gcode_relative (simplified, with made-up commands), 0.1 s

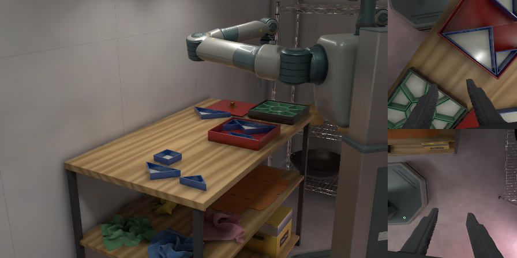R 421 -320 227, 0 1 -100, 55 -84 0, 52. L 519 150 195, 0 -1 -100, 0 100 -1, 53. Base. Camera -1235 878 637, 92 -21 -33, -22 -97 -1

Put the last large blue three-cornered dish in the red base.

T1 G91 G1 X-0.1 Y0.3 Z0.2
T2 G91 G1 X-11.4 Y18.4 Z4.0
